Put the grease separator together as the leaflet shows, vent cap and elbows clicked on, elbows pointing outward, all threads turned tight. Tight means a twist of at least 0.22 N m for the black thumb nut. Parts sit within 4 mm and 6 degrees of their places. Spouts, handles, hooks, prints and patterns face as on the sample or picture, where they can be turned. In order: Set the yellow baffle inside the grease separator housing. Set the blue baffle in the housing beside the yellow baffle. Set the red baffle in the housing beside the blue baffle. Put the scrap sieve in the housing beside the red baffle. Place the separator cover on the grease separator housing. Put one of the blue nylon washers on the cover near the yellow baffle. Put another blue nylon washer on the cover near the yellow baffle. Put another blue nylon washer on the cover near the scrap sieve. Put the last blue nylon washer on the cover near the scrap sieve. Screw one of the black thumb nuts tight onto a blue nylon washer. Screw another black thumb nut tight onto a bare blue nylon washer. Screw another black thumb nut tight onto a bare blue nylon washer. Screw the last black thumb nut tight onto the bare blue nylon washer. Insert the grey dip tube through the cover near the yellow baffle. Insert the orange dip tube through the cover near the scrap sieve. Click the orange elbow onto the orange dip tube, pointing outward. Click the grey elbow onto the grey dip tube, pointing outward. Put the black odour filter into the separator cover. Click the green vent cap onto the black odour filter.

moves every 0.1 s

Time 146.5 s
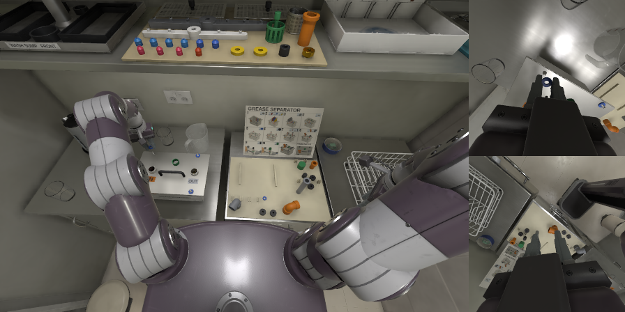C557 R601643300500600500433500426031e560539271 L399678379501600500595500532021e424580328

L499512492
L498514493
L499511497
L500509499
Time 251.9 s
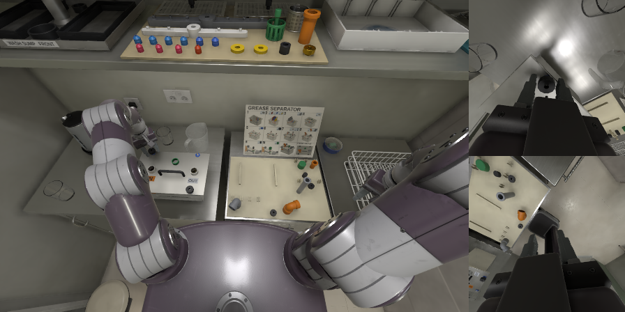C557 R600642300500600500570500428042e558540270 L399687377500600498582501557042e423586329

hold
hold
hold
L500499499500504500500
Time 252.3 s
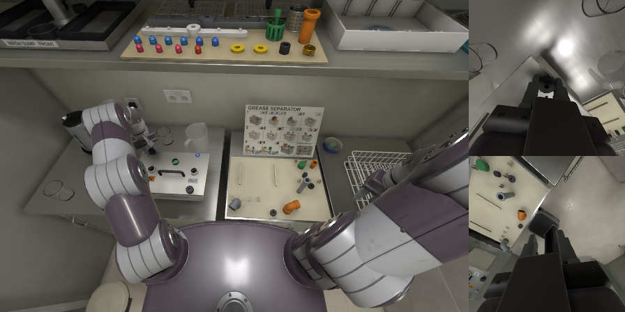C557 R600642300500600500570500428042e558540270 L399687377500600498582501557032e423586329

L500499499500521500500
L500499499500539500500
L500499499500549499500
L501499499500551499500
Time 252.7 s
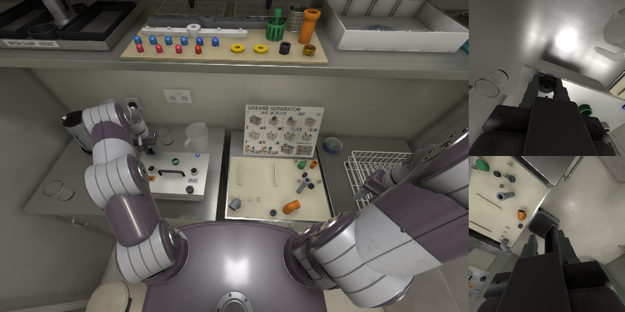C557 R600642300500600500570500428042e558540270 L398687377499600498600501504032e423586330

L501499499500551499500
L501499499500551499500
L501499499500551499500
L501499499499551499500
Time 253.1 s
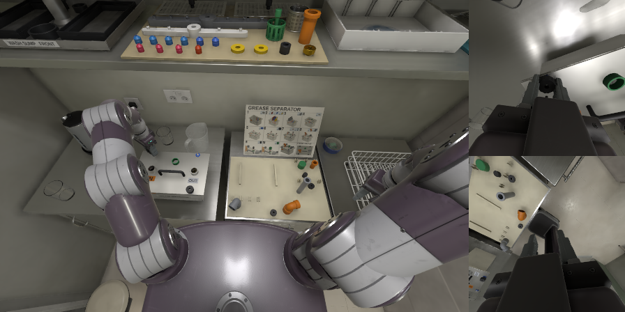C557 R601642300500600500570500428042e558540270 L398687377499600499576500436032e423586330

L501499499499551498500
L502499499499547498500
L502499499500531499500
hold
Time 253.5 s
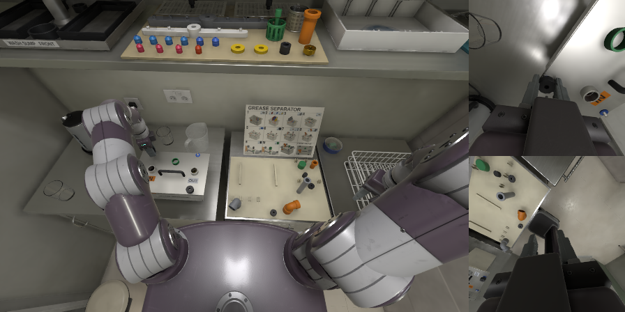C557 R601642300500600500570500428042e558540270 L399687377499600498533499406031e423586330

hold
hold
L501499498500502499512
hold
hold
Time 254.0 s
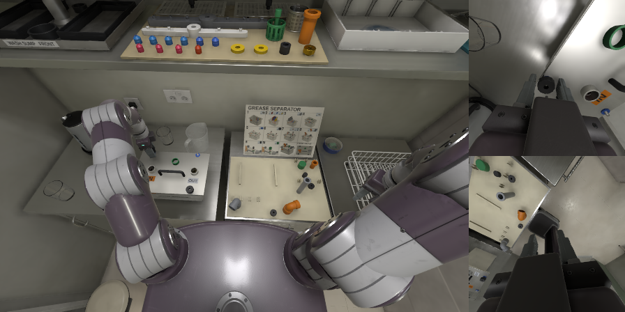C557 R600642300500600500570500428042e558540270 L399687377500600498532499405043e423586329

L500499499500500500500
L500499499
hold
hold
L501487499500500500505
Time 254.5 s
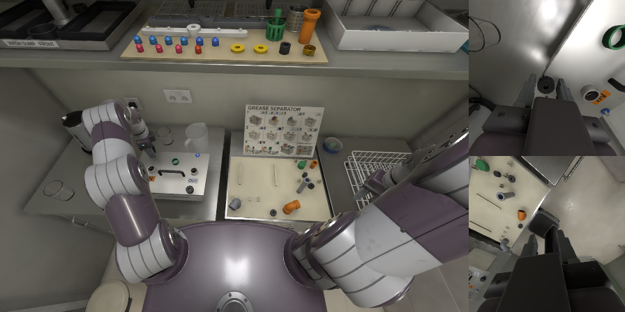C557 R600642300500600500570500428042e558540270 L399687377500600498532498405043e423586329

L502474498500499500500
L509465495500496500500
L519464491500491500500
L531472487500486500500
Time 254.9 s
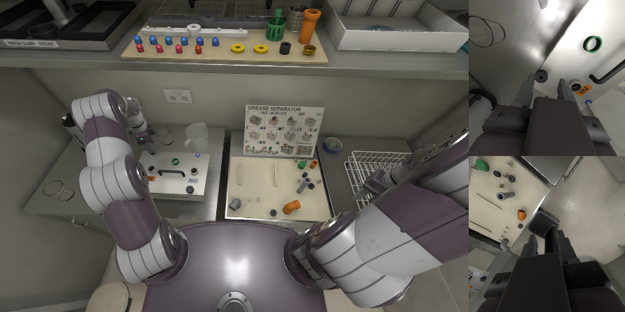C557 R601642300500600500570500428042e558540270 L404673375499600499540499408048e426576326

L539485484500482500500
L542496482499480500500
L542502482499480500500
L542506481500480500500
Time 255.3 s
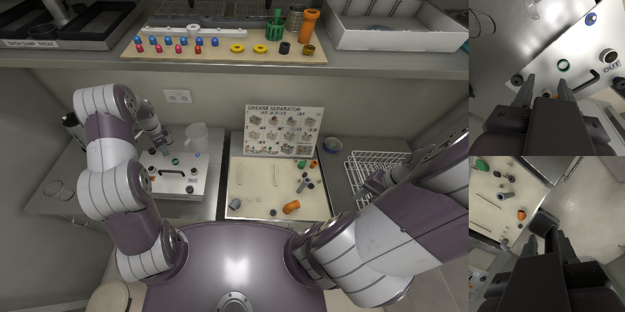C557 R600642300500600500570500428042e558540270 L421672369499600499564500423048e435567322

Re500501500 L542507481500480499500e521488497
L542507481500480499500
L542507482500480500500
L543508481500480500500
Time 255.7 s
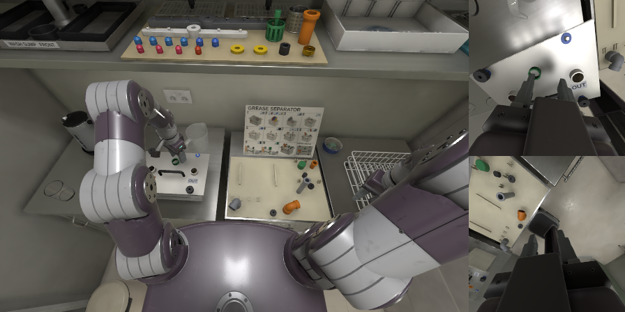C557 R600643301500600500570500428042e558540270 L438676362498600499583501444048e445564320

L543507482500480499500
L543507481500480499500
L542507482500480499500
L542508481500480499500
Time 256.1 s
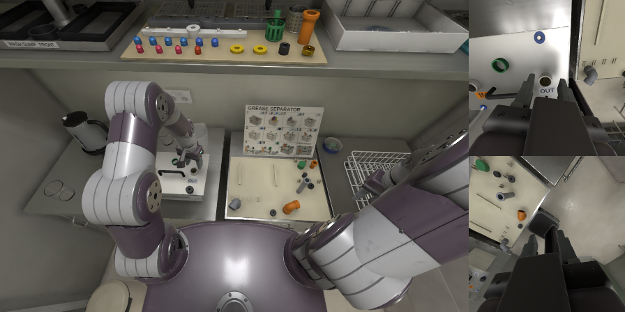C556 R600643301500600500570500428042e558540270 L456679355499600499596501471048e454562318

L542507481500480499500
L542507481500480499500
L542507482500480499500
L542508482500480499500
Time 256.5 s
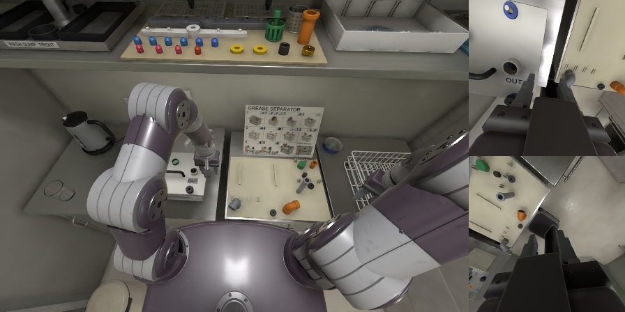C556 R600643301500600500570500428042e558540270 L473682348499600499600501499048e465563316

L542508482500480499500
L542507481500480499500
L542507482500480499500
L541507482500480499500
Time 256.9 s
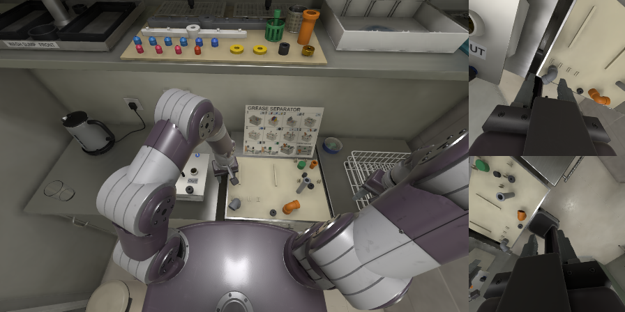C556 R600643301500600500570500428042e557540270 L491685341499600500596501528048e476565313

L541508482499480499500
L542507482500480499500
L542507481500480499500
L542507482500480499500
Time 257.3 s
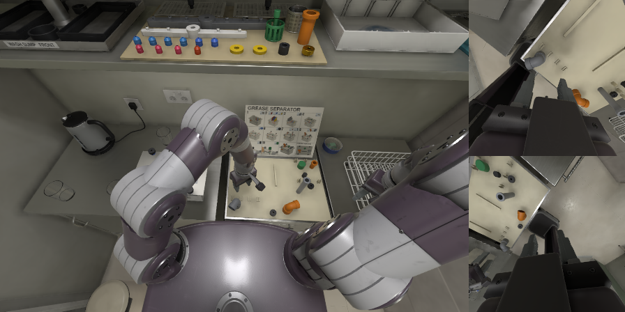C556 R600643301500600500570500428042e557540270 L508688334499600500584501554048e488568310

L541508482500480499500
L542509482500480499500
L542511482500480499500
L542514482500480499500
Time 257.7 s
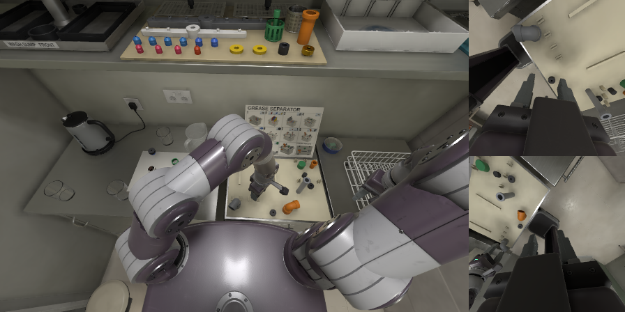C556 R600643301500600500570500428042e557540270 L526693327499600500565501576048e499573305

L542519482500480499500
L540527482500481499500
L538535484500482498500
L529544487500486499500
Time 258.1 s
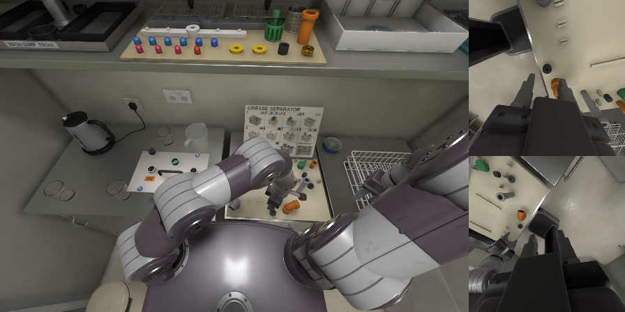C556 R600643301500600500570500428042e557540270 L542705321499600500543501590048e511585302

L520549491500490499500
L510544495
L503534498500498498500
L499518499
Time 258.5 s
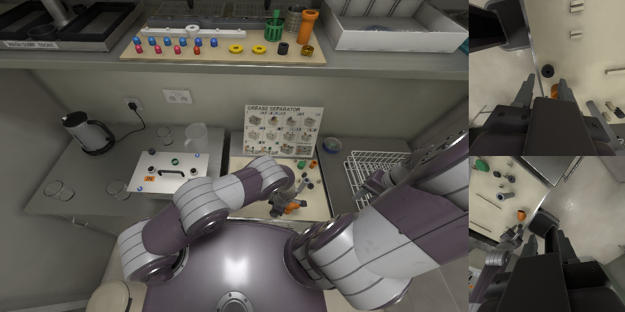C556 R600643301500600500570500428042e557540270 L546720319499600499537501593048e517602301

L498506499
L499501499
hold
hold
L499499500
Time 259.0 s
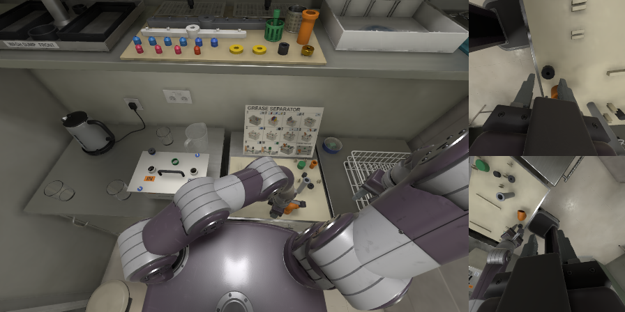C556 R600643301500600500570500428042e557540270 L546722319500600499537501593048e517604302

hold
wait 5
L498500500
hold
hold
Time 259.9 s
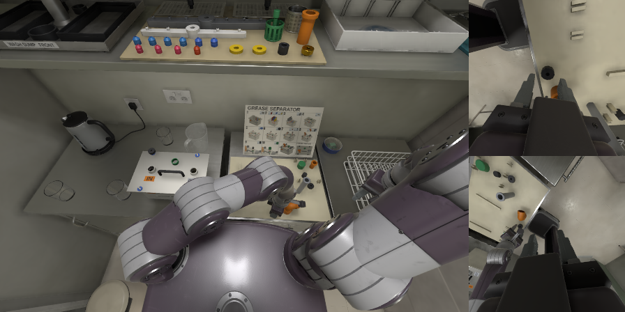C556 R600643301500600500570500428042e557540270 L546722319500600499537501593048e517604302

hold
L499507501
L499516502501500500500
L499520501
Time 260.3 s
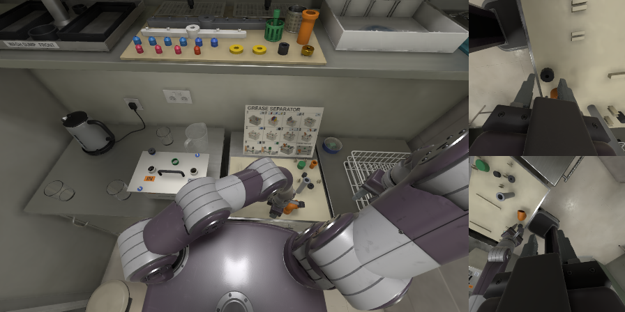C556 R600643301500600500570500428042e557540270 L546726320500600500537500593048e517607302

L499519500
L499517500
L499515500
L499509499
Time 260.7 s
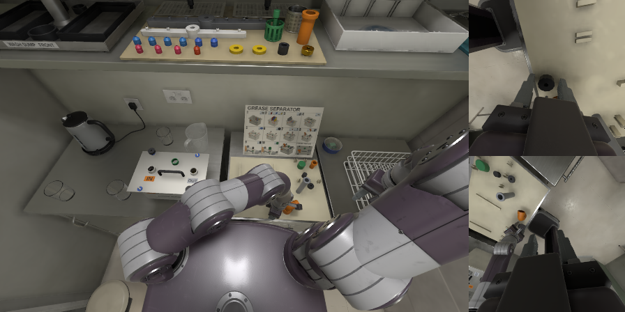C556 R600643301500600500570500428042e557540270 L545733320500600500537500593048e518614302

hold
hold
hold
hold
L499499500500500500460
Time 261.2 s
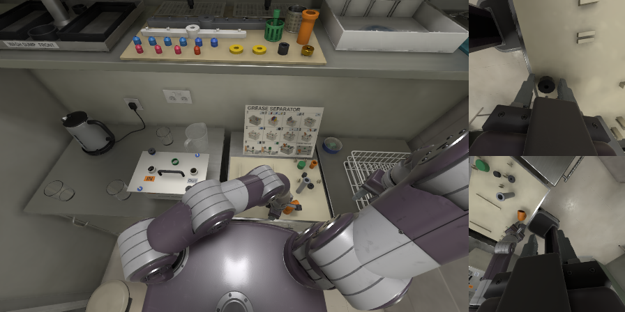C556 R600643301500600500570500428042e557540270 L546734320500600500537500593048e518615302

L499499500500500500460
L499499500500500500467
hold
L499499499
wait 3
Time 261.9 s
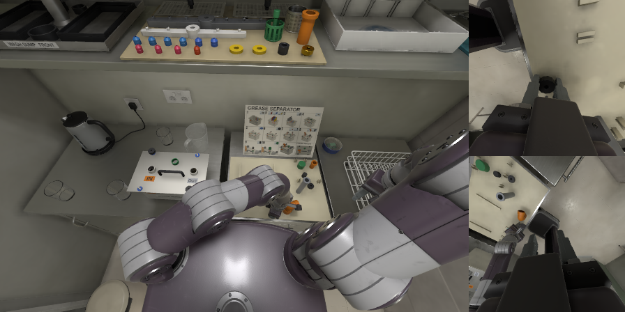C556 R600643301500600500570500428042e557540270 L545734320500600500537500593031e518615302

L498486500
L497471500500499500500
L491458500500496500500
L483452500500492500500
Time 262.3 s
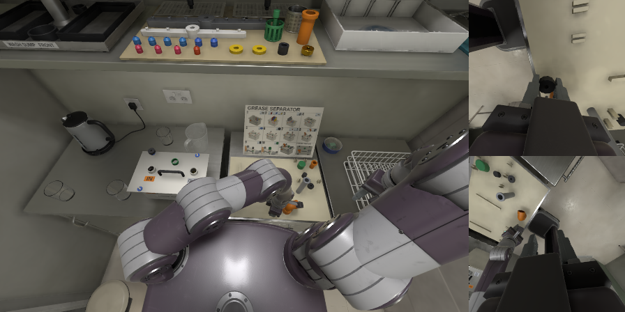C556 R600643301500600500570500428042e557540270 L544724320500600500535499594031e516605302

L473451502500488500500
L465456502499485501500
L460462503499483501500
L458468503500481501500
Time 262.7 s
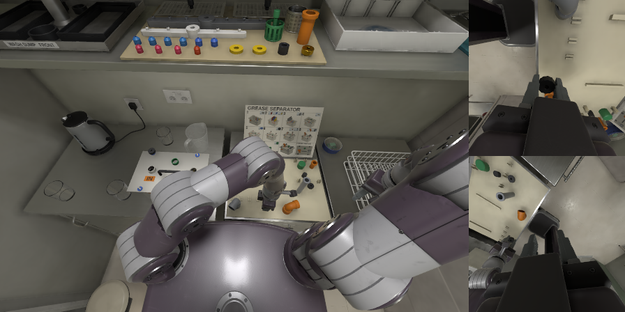C556 R600643301500600500570500428042e557540270 L532706321501600500515500599031e508585303

L457473503500481501500
L456478503499481501500
L456481503499480501500
L456483503500480501500
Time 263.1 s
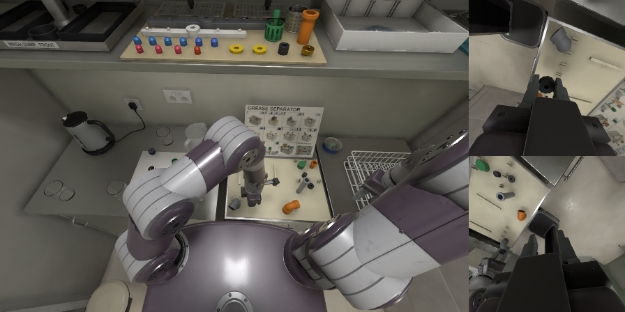C556 R600643301500600500570500428042e557540270 L514696322501600500488500599031e496573305

L456485503500481501500
L456486503500481501500
L456486503500480501500
L455486503500480501500
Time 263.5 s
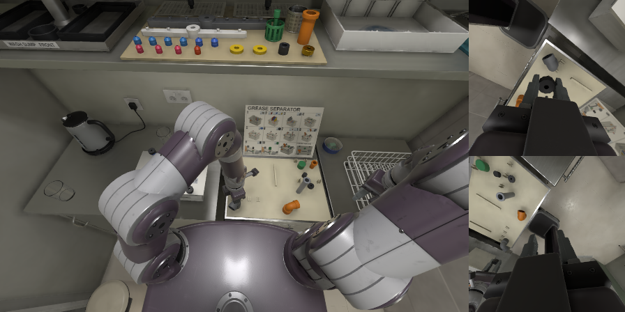C556 R600643301500600500570500428042e558540270 L499691323501600500464500593031e484566307

L456486503500481501500
L456486504500481501500
L456486504500480501500
L455486503500480501500
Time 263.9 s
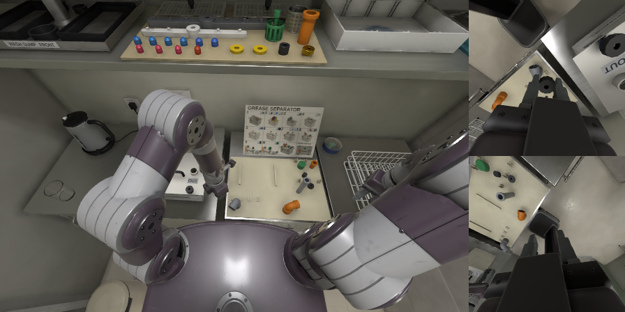C556 R600643301500600500570500428042e558540270 L479684325501600500437500578031e471560307

L456486503500481501500
L456486503500481501500
L456486503500480501500
L456486503500480501500
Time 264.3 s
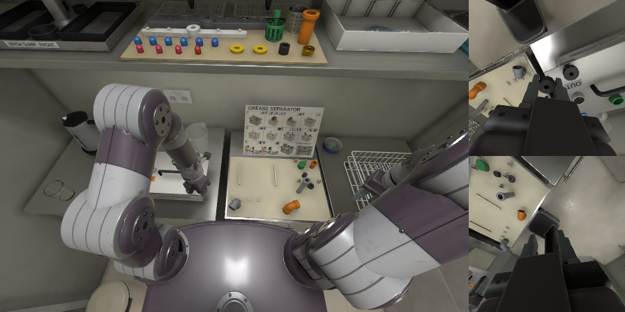C556 R600643301500600500570500428042e558540270 L462679326501600500418500557031e459555304

L456486503500481501500
L456486503500481501500
L456486503500480501500
L456485504500480501500
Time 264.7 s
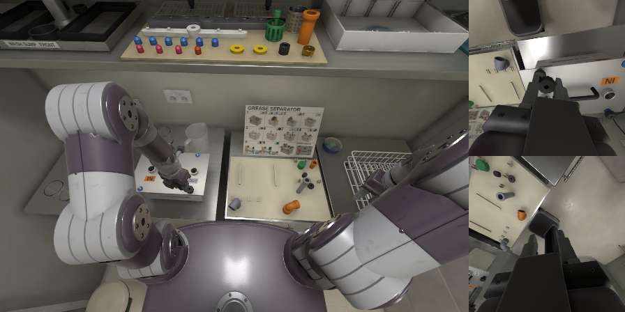C556 R600643301500600500570500428042e558540270 L446674327501600501407500536031e448551300

L456485504500480501500
L456486503499481501500
L457486503499481501500
L456486504500480501500
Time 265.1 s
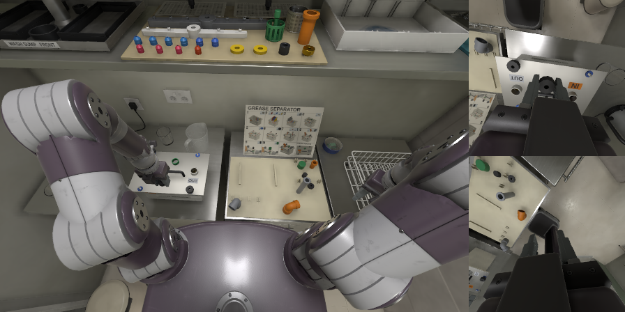C556 R600643301500600500570500428042e558540270 L427667328501600500400500506031e440549297

L456486503500480501500
L456488503500481501500
L457492503500481501500
L458498503500481500500
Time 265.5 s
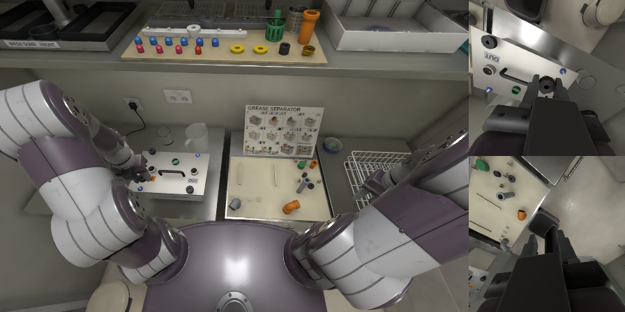C556 R600643301500600500570500428042e558540270 L409663330500600501403500478031e432549296

L463511503499483500500
L470524502499487501500
L482530501500492501500
L493527500
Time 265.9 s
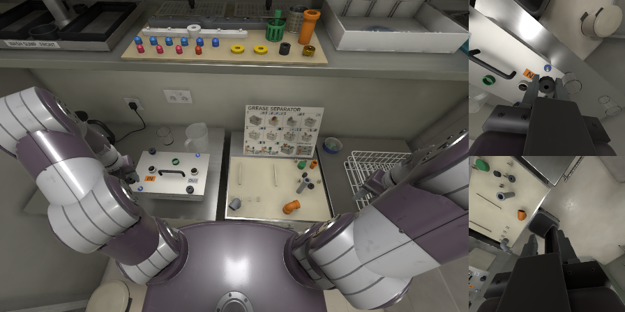C556 R601643301500600500570500428042e558540270 L397671330501600500408501460031e423556301

L499516500
L501506499
hold
hold
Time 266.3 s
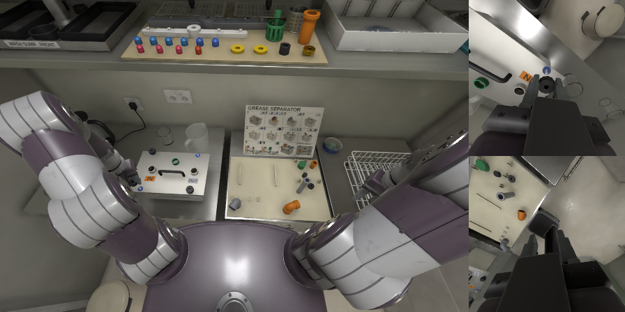C556 R600643301500600500570500428042e558540270 L397675331500600500409500459031e421559303

L500499499
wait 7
L501499500
hold
hold
hold
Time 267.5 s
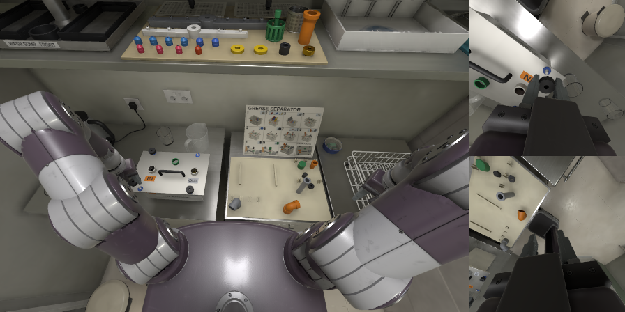C556 R600643301500600500570500428042e558540270 L397675331500600500409500459031e421559303

L501509499
L501517500
L500518500
L500514500
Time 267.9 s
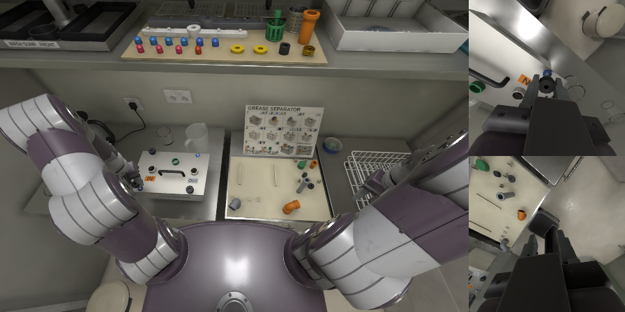C556 R600643301500600500570500428042e558540270 L397681331500600500409500459031e419562305

L500511500
L501508499
L500504499
hold
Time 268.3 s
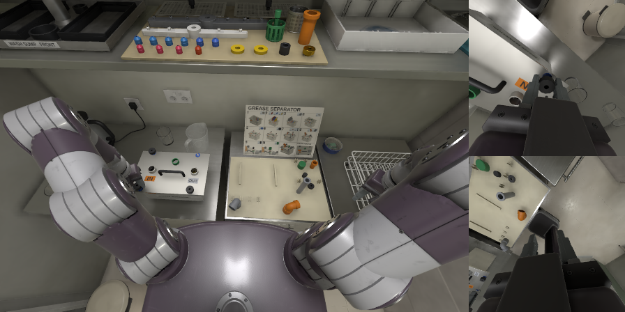C556 R600643301500600500570500428042e558540270 L397684331500600500409500459031e418565307

hold
hold
L501502499
L501504499
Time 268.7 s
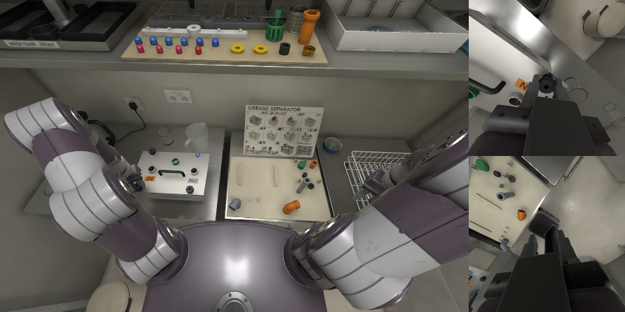C556 R600643301500600500570500428042e558540270 L397685331500600500409500459031e418565307

L500504499
hold
hold
L501500500
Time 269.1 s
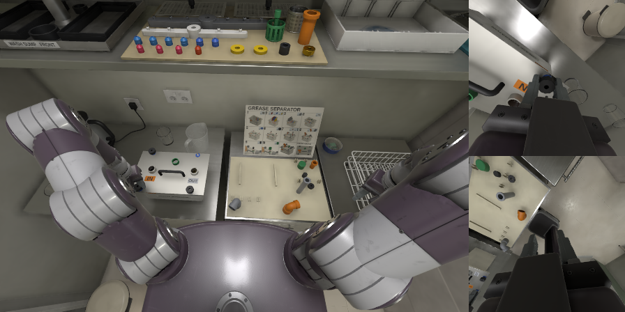C556 R600643301500600500570500428042e558540270 L397686331500600500409500459031e417566308

L501501500
hold
hold
L500501500500523501500
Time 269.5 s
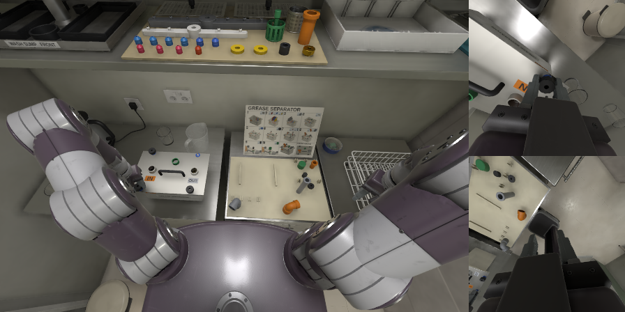C556 R600643301500600500570500428042e558540270 L397686331500600500408500462031e417566308

L500501500500546501500
L500501500500556501500
L500501500500557501500
L500501500500558501500
